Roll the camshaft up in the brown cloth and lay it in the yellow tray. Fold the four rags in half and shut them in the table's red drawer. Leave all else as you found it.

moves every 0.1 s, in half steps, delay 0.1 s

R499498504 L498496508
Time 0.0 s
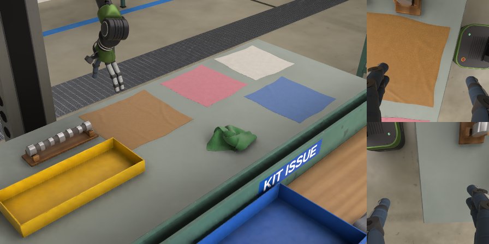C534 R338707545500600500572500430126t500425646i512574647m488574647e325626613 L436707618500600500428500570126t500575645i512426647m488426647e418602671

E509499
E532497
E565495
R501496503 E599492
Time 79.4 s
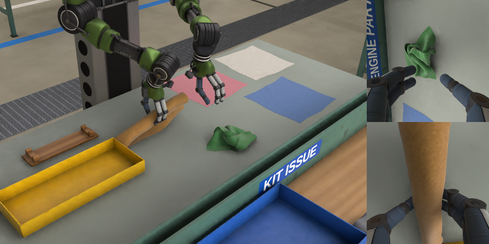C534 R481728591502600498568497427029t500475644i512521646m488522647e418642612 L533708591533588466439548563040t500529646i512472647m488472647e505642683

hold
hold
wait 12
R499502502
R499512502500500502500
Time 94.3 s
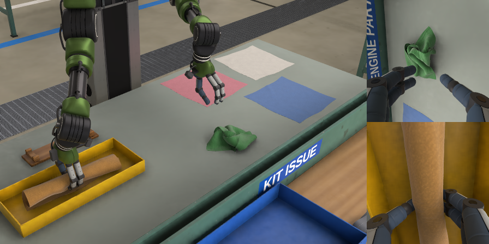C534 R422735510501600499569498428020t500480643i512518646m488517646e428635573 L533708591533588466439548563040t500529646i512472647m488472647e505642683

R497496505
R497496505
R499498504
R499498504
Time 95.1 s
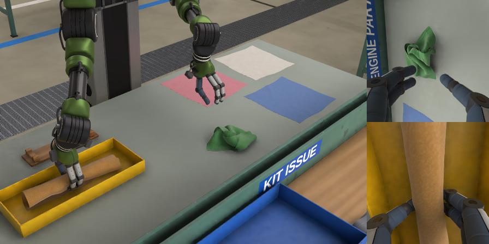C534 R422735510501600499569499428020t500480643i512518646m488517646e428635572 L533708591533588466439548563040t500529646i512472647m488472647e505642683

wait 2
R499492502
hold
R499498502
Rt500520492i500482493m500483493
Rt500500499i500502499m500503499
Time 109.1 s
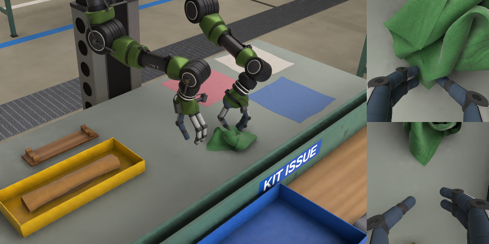C534 R515723554520596479566471430041t500470645i512529647m488529647e442654599 L553737592500600499402500481026t500521646i512478646m488479646e523650661

Lt500495500i500504500m500505500
Lt500495500i500504500m500505500
Lt500495500i500504500m500505500
Lt500495500i500504500m500505500
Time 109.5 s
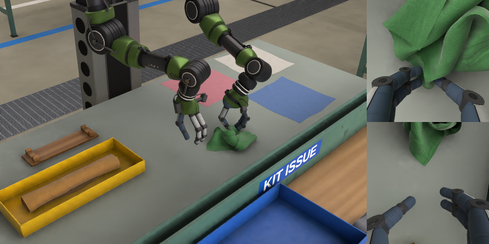C534 R515723554520596479566471430041t500470645i512529647m488529647e442654599 L553737592500600500402500481016t500516646i512483646m488484646e523650661

Lt500495500i500504500m500505500
Lt500495500i500504500m500505500
Lt500495500i500504501m500505500
Lt500495500i500504501m500505500
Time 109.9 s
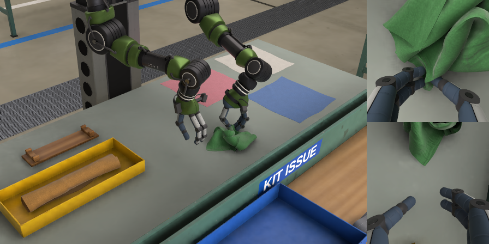C534 R515723554520596479566471430041t500470645i512529647m488529647e442654599 L553737592500600500402500481005t500511645i512487646m488490647e523650661

Lt500495500i500504500m500505500
Lt500495500i500505500m500505500
Lt500495500i500505500m500506500
Lt500494499i500505500m500507499
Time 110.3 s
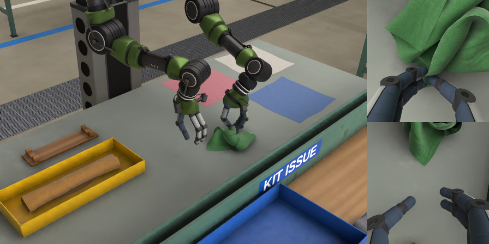C534 R515723554520596479566471430041t500470645i512529647m488529647e442654599 L553737592500600500402500481000t500507646i512492647m488493648e523650661

Lt500498499i500506500
L497504503i500507499m500504498
Lt500491496i500506497m500508496
L497504503t500478488i500514492m500517491
Lt500468480i500523487m500525486
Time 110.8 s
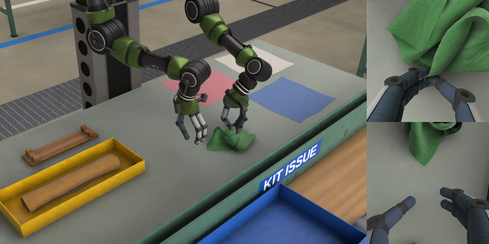C534 R515723554520596479566471430041t500470645i512529647m488529647e442654599 L553737592500600500402500481000t500508647i512494647m488495648e523650661

Lt500466476i500526484m500528483
Lt500466477
L499504504
Li500525485
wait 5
L499506502
hold
L499504502
hold
hold
hold
hold
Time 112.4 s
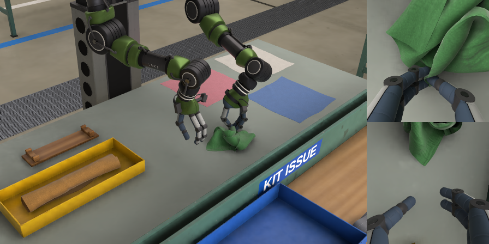C534 R515723554520596479566471430041t500470645i512529647m488529647e442654599 L553737592500600500402500481000t500506646i512495647m488496647e523650661

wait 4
L499496504498504499500
L497486505495510497500
L499478506495514495500
L499472504494514493500
R499498502500498502500 L499474504494514493500
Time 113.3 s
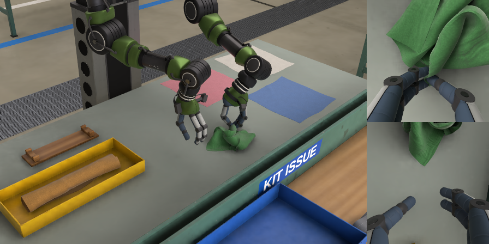C534 R515723554520596479566471430041t500470645i512529647m488529647e442654599 L553735592502600498401501486000t500506646i512495647m488496647e522651662

R500500502503498503500 L499476506494514493500
R505500503505498505500 L501478506496520493500
R507502504505498505500 L503478505496526491500
R510504506506498507500 L504480507498530490500
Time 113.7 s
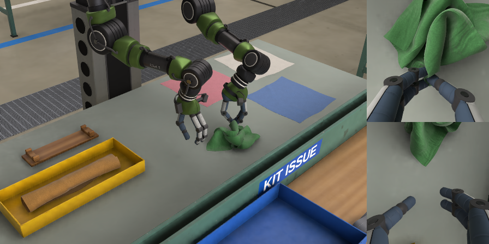C534 R516723554519596481567473431041t500470645i512529647m488529647e443654598 L553731593505600495400505495000t500506646i512495647m488496647e520652665

R512506509506498507500 L502480510497532488500
R515506511505498505500 L503480512497534488500
R517506512505498505500 L505480513497534488500
R517508512505498505500 L507482513498534490500
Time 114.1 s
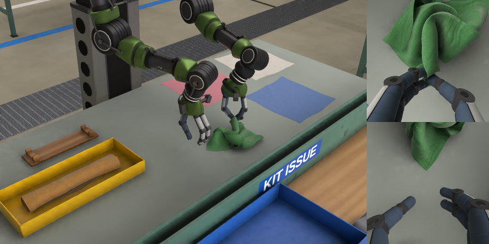C534 R518724556515597484568478431041t500470645i512529647m488529647e447653596 L554728594510599491402511514000t500506646i512495646m488496647e518652666

R522510513505498505500 L508484515498532490500
R524512515505498505500 L510484516498532490500
R526514516505498505500 L510486518497532488500
R528512516505498505500 L512486518497534488500
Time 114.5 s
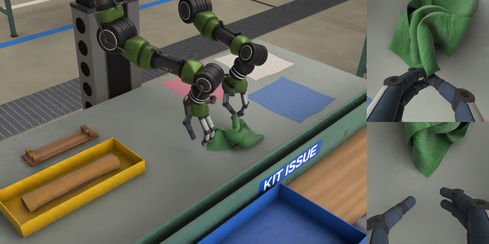C534 R522726558513598487570482431041t500470645i512529647m488529647e452651594 L556725596514598487407517532000t500506646i512495646m488496647e517653668

R526512516505498505500 L510488518497532488500
R519508512 L507490513498522492500
R510504508 L502494508
hold
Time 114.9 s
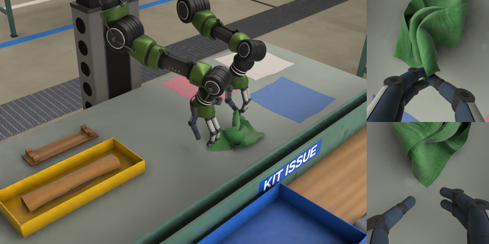C534 R526728560510599490571486431041t500470645i512529647m488529647e458649592 L558723599517597483414523546000t500506646i512495646m488496647e515654671

hold
hold
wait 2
R508502508503498503500 L500498502
R518506514503498505500
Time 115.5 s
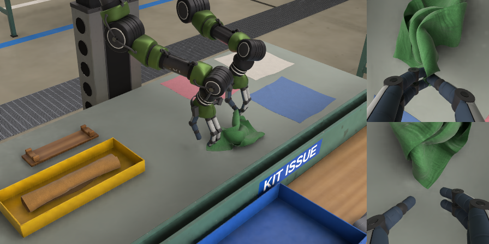C534 R526728560510599490571486431041t500470645i512529647m488529647e458649592 L558723599517597483414523546000t500506646i512495646m488496647e515654671

R525508519505498505500 L501498504
R523510519505500505500 L501498504
R520512516505500505500
R515512513506500507500 L499496504
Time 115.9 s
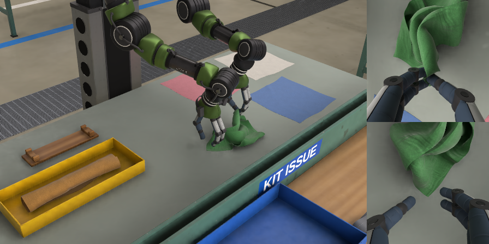C534 R530730563507599493572490431041t500470645i512529647m488529647e463646591 L558723599517597483414523546000t500506646i512495646m488496647e515654671

R510512508506500507500 L499496504
R507512504508500506500
R503514503 L499498504
R502516501505500505500 L499498504
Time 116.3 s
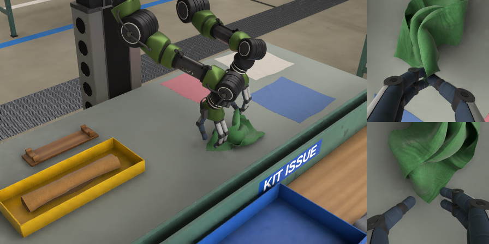C534 R532733564503600497572495431041t500470645i512529647m488529647e470642588 L558723600517597483414523546000t500506646i512495646m488496647e515654671

R502518500505500505500
R502516500505500505500 L499498504
R500510500
R499504502502500501500 L500498502
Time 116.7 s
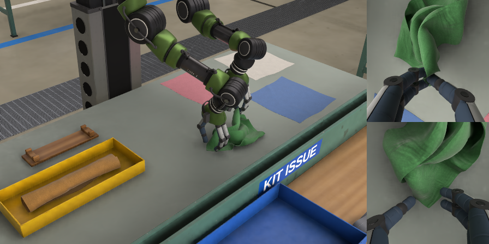C534 R532736564500600500572499431041t500470645i512529647m488529647e476638585 L559723600517597483414523546000t500506646i512495646m488496647e515654672

hold
hold
hold
hold
R498498500
